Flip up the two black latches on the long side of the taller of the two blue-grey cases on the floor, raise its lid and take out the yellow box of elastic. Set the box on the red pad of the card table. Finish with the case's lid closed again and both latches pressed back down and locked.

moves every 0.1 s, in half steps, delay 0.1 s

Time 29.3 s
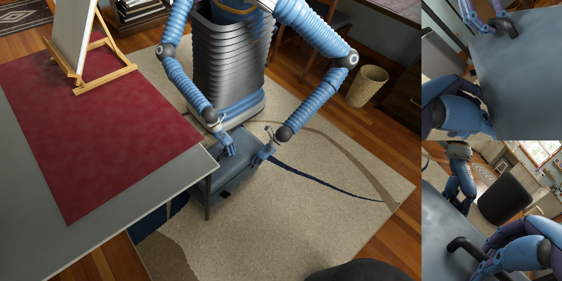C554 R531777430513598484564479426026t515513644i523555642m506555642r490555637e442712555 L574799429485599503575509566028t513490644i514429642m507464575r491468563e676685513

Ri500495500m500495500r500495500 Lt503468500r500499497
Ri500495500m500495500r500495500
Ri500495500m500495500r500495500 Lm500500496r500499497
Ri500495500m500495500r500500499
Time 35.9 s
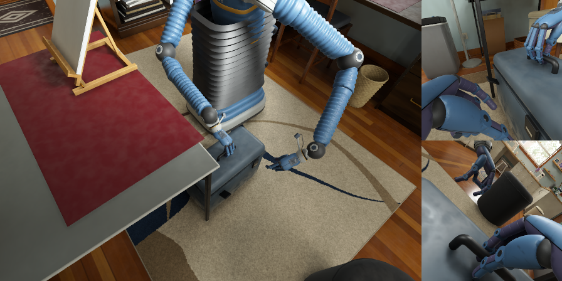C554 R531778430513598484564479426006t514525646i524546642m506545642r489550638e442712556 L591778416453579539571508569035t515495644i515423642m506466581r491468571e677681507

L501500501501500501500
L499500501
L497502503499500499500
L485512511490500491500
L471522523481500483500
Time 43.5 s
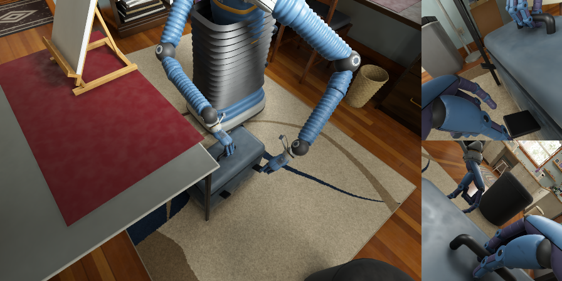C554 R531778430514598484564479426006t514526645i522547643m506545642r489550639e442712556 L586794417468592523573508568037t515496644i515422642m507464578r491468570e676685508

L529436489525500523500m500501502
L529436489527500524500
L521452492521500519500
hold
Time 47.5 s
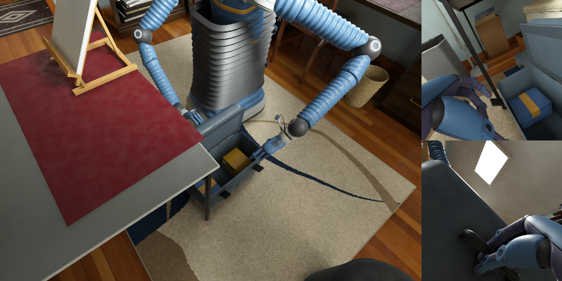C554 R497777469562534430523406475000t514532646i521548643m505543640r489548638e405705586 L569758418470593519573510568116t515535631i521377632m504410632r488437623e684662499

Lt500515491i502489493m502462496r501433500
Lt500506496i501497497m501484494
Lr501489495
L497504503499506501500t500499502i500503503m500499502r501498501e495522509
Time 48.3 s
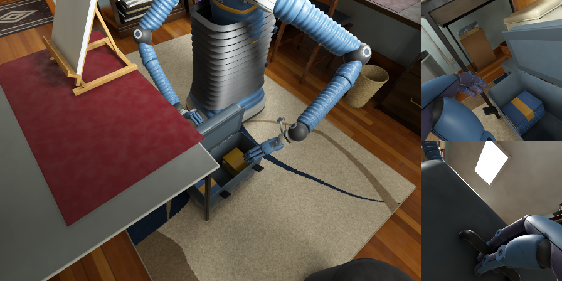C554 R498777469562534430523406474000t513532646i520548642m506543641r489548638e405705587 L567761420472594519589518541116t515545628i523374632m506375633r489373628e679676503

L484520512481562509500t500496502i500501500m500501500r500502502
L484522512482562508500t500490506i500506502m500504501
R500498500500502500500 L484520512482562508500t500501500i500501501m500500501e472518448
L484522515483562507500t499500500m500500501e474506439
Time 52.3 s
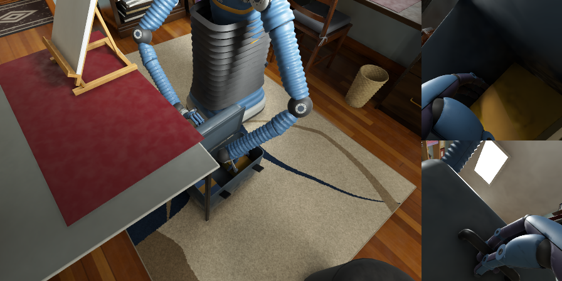C554 R497777469562535429523406474000t514530645i523548642m506543640r489548638e405705587 L554844451509599509424513436116t515540631i523376634m506378635r489375630e614714457

L501508501m500496499
hold
Lm500496499
Lt500498501i500503502m500499501r500502502
Lt500494503i500507504m500504503r500506504
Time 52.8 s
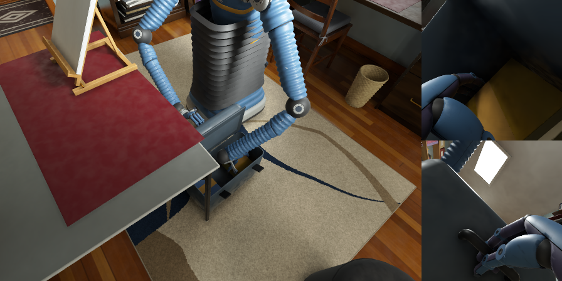C554 R497777469562535429523406474000t515530645i523548642m506543640r490548638e405705587 L554845451509599508424513436116t515540632i523376635m506378635r489376630e613714458

Lt500491505i500510506m500508505r500509506
Lt500499501i500511506m500510506r500511506
Rm500499500r500493496 Lt500503498i500502500m500503501r500506503
Lt500497501i500504500m500500498r500502500
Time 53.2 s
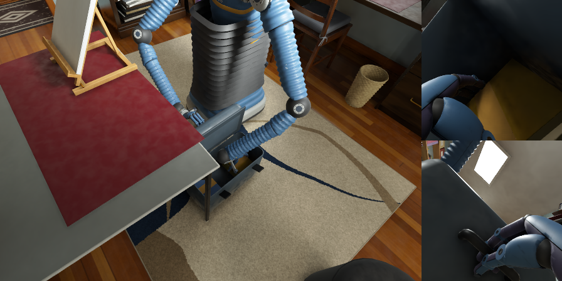C554 R497777469562535429523406474000t515530645i523548642m506543640r490548638e405705587 L555845452510599508424513436116t515539632i523384640m506385640r489385636e614714458

Lt500486507i500506501m500499498r500501500
Lt500479510i500509502m500504500
Lt500485507r500502500
Lt500481506i499516505m500511503r500504501
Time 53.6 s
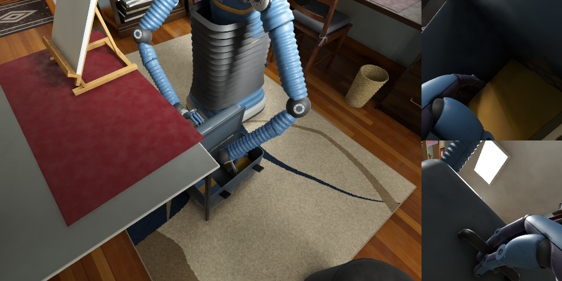C554 R497777469562535429523406474000t515530645i523548642m506543641r490548638e405705587 L554845451509599508424512436116t515532636i523384638m506384638r489384636e614714458

Lt500483506m500511504
Li499517505
Lt499489503i500517504m500510502r500505501
hold
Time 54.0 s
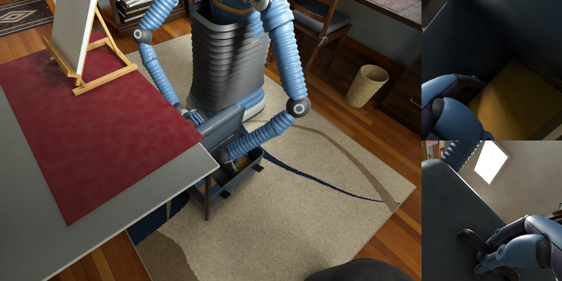C554 R497777469562535429523406474000t515530645i523548642m506543641r490548638e405705587 L555845452510599508424513436116t515525639i523386640m506386641r489386636e614714458

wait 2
L500502500
L499496499
L496478496t498495502i500516504r501505501
L491454492
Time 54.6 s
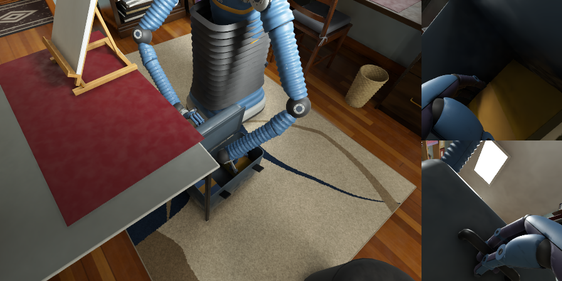C554 R497777469562535429523406474000t515530645i523548642m506543641r490548638e405705587 L554843451509599508424512436116t516523639i523386640m506386641r489386636e615713457

L489436488
Rm499500500 L488424489e526468480
L489414488
L487408488
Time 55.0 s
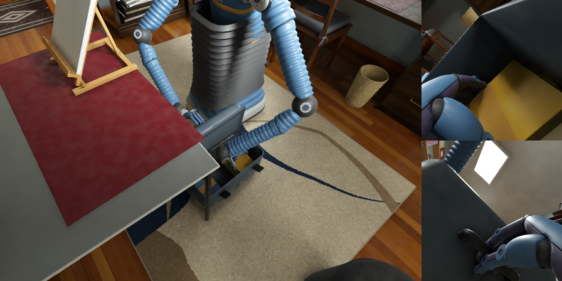C554 R497777469562535429523406474000t515530645i523548643m505543641r490548638e405705587 L552827449509599508424512436116t515525639i523385640m506386641r490386636e620706452

L488404486
L491404489t498493502i499515504
L492404490
L493402493
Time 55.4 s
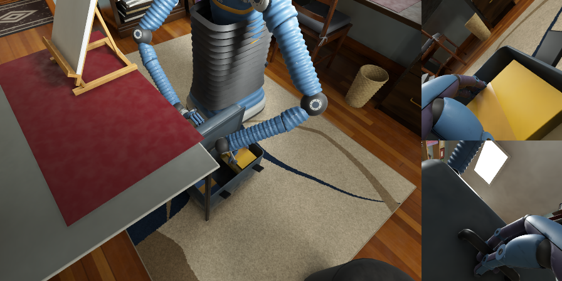C554 R497777469562534429523406474000t515530645i523548643m505543641r490548638e405705587 L549807446509599508424512436116t515525639i523385641m506386641r490386636e626695446

L493400493t498494501i499517503
L495400493e515436460
L501404487e510424453
L507408477e513422458
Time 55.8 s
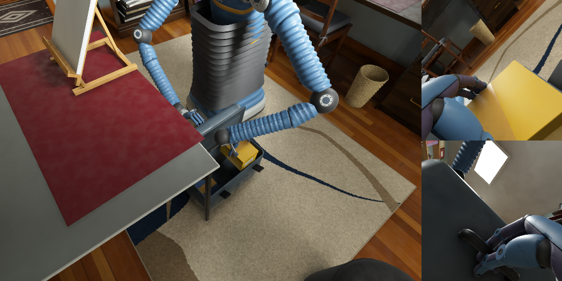C554 R497777469562534429523406474000t515530645i523548643m505543641r490548638e405705587 L549786444509599507424512436116t515524639i523387641m506387641r490386636e630682438

L515414465m500509501r500506501
L521428462
L516456474
hold
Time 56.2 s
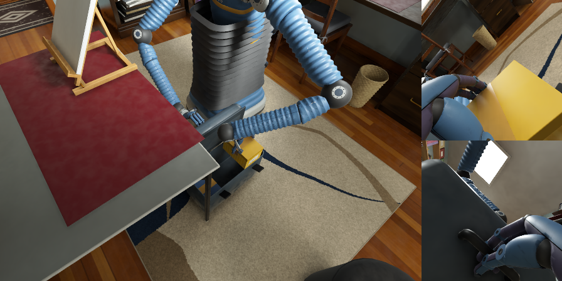C554 R497777469562535429523406474000t515530645i523548643m505543641r490548638e405705587 L552771437509599508424512436116t515524639i523387641m506387641r489387637e633668432

Rm501501501
hold
L498490496500498500500
Rt502520498i496486494m499494496r500494497 L496452486500484500500
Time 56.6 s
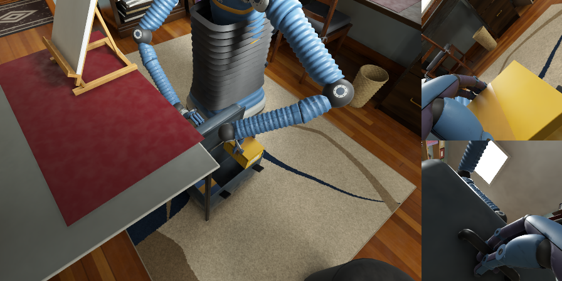C554 R497777469562535429523406474000t515530645i523548643m506544642r490548638e405705587 L552771437509599508424512436116t515524639i523387641m506387641r489387637e633667432

L494414473500472500500
L495396466500466500500
Rt502520497i497484492m500498498r501493497 L495394466500466500500t499496502i499516504
L491396468500466500500
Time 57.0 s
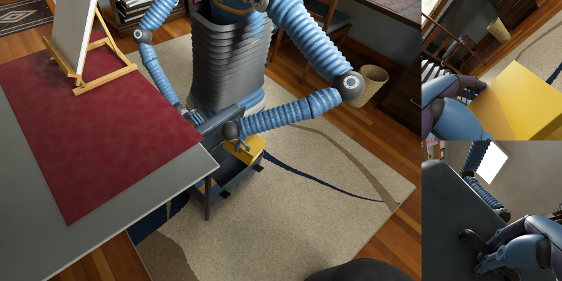C554 R498777469562534429523406474000t514532646i522548643m505542640r489548638e405705587 L551751431507599510441512420116t515524639i523387641m506387641r489387637e637650427

L487396472500468500500
L483396477500470500500
L478398483500472500500i499515503
L471400487501472501500
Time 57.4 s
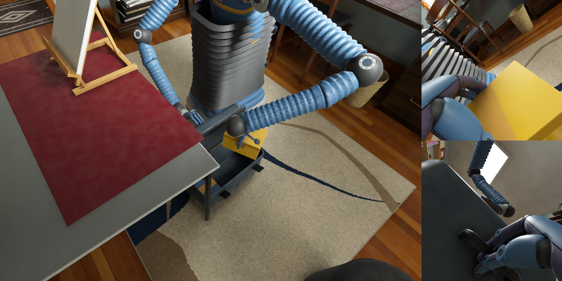C554 R498777469562534429523406474000t514531645i522548642m505543640r490548638e405705587 L547729425505599511460512409116t515527639i523386641m506387641r489387637e637628424

Ri498485493m500498499 L466400493501474501500
L460400499500478500500
L456400501500480500500
L455402502501480501500
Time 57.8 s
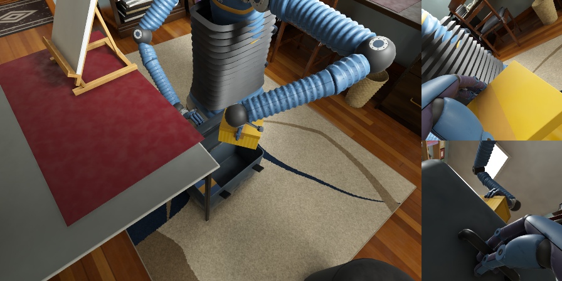C554 R497777469562534429523406474000t514531645i523548642m505543640r490548638e405705587 L538708424503599512477512403116t515526639i523386641m506387641r489387636e637616423

L455400502501480501500
Rm500499499r500492496 L456402504500478500500
L456402504500478500500
L455402502500480500500
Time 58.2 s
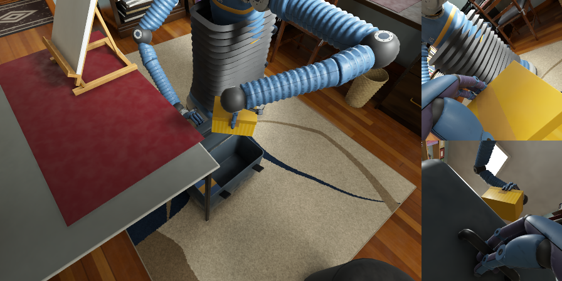C554 R497777469562535429523406474000t514531645i523547642m505543640r489548638e405705587 L528687425501599512493512401116t515526639i523386641m506387641r489387636e637613423

L453404504500480500500
L452416502500480500500
Rm500499500 L449428500501480501500
L442444496501480501500
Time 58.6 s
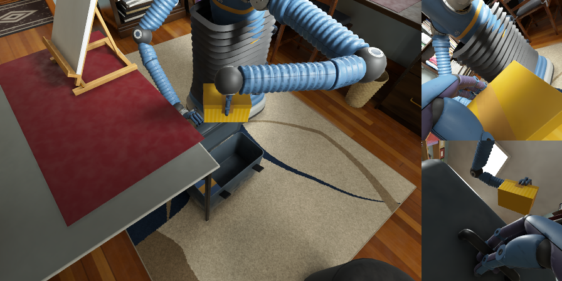C554 R497777469562535429523406474000t514531645i523547642m505543640r489548638e405705587 L518669424499599512507512401116t515526639i523386641m506387641r489387636e633634422

L433452493500482500500
L420466493500480500500
L409476490500480500500
L403488485500478500500
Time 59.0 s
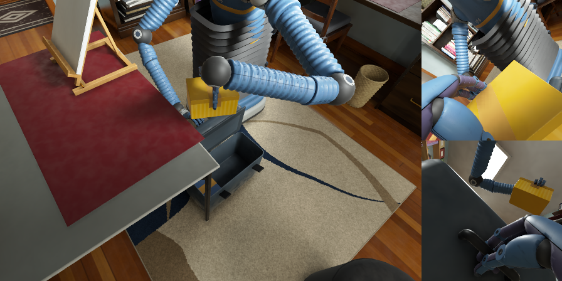C554 R497777469562535429523406474000t514531645i523547642m505543641r489548638e405705587 L501661422498599513522513403116t515526639i523386641m506387641r489387636e614654417

L399496484499478501500
L396498484499478501500
Rm501500500 L396498484499478501500e400530485
L397500483499478501500e406522488
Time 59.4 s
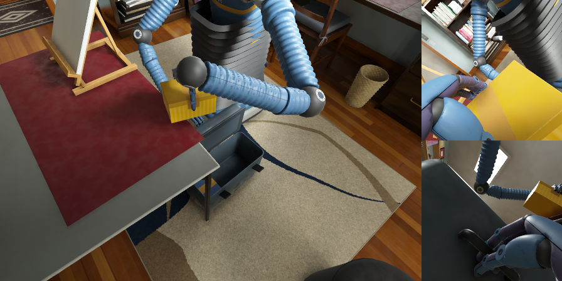C554 R497777469562535429523406474000t514531645i523547642m506543641r489548638e405705587 L478660418496599512537513408116t515526639i523386641m506387641r489387636e592663413

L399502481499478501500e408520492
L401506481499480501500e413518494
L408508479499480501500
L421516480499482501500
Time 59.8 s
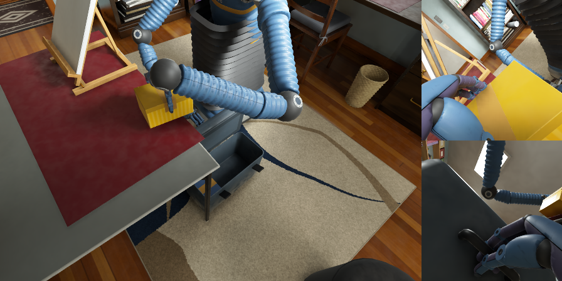C554 R497777469562534429523406474000t514531645i523547642m506543641r489548638e405705587 L457661414495599511551512415116t515526639i523386641m506387641r489387636e574667411

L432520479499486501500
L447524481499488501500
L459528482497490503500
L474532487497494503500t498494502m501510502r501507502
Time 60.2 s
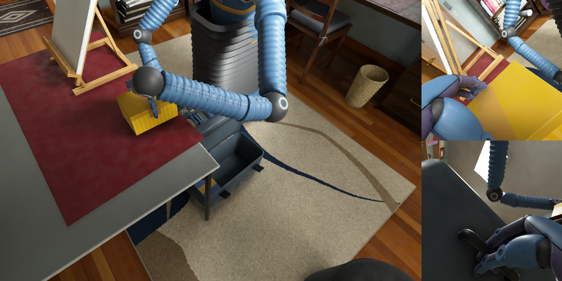C554 R497777469562535429523406474000t515531645i524547642m506543641r489548638e405705587 L444666410493599510559512420116t515526639i523386641m506387641r489387636e564669412

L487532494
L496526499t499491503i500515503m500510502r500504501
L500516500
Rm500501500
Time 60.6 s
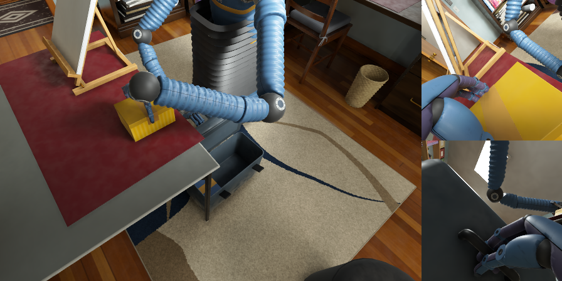C554 R497777469562535429523406474000t514531645i523547642m506543641r489548638e405705587 L442669408493599508559511420116t514527638i523389642m507389643r490389637e563670413

hold
L501516501t500491503i499514503m500508501r500503501
Lt500496501i500506501m500504500r500501500
Rt502519497i496486494m499494496 Lt500501500i500501500m500501500r500501500
Li500500499m500500499r500499500
Rt502520497m499496497 Lt500502499i500500499m500499500
